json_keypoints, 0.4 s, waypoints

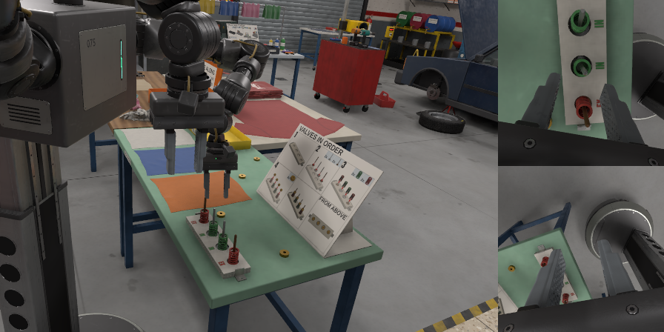R 419 -291 412, 0 0 -100, -87 -50 0, 36. L 398 114 142, 11 -26 -96, -93 -37 -1, 44. Base. Camera 593 -883 697, -10 91 -41, 98 16 11
{"right": {"points": [418.6, -291.4, 531.6, 443.1, -277.2, 411.7, 394.7, -305.2, 411.6]}, "left": {"points": [385.0, 145.1, 257.7, 368.8, 102.5, 142.2, 427.9, 125.9, 142.8]}, "base": [0.0, 0.0, 0.000]}

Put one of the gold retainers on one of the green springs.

{"right": {"points": [418.8, -290.8, 531.7, 443.3, -276.7, 411.8, 394.9, -304.7, 411.6]}, "left": {"points": [394.8, 213.8, 251.2, 363.8, 212.2, 131.0, 427.4, 210.8, 131.5]}, "base": [0.0, 0.0, 0.001]}
